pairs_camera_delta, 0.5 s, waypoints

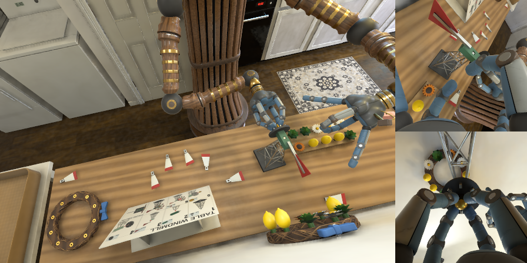R 339 -28 791, 26 85 -45, 58 -51 -63, 20, tips 0 -20 178, 20 0 178, 0 19 178, -19 0 178. L 468 -5 683, -68 50 54, -68 -17 -71, 30, tips 0 24 163, 146 0 158, 0 -25 163, -146 0 157. Base. Camera 1754, -9 -46 -88

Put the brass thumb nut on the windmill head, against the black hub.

R: position x=-1 y=+1 z=+1 rotation rx=+15.5 ry=+51.6 rz=-27.8 grip=-15 thumb thumb_x=+0 thumb_y=+10 thumb_z=-5 index index_x=-14 index_y=+1 index_z=-8 middle middle_x=-1 middle_y=-14 middle_z=-7 ring ring_x=+13 ring_y=-1 ring_z=-7 | L: position x=+0 y=+0 z=+0 grip=-1 thumb thumb_x=+0 thumb_y=+0 thumb_z=+0 index index_x=+0 index_y=+0 index_z=+1 middle middle_x=+0 middle_y=+0 middle_z=+0 ring ring_x=+0 ring_y=+0 ring_z=+0 | base forward=+0 left=+0 turn_left=+0.0
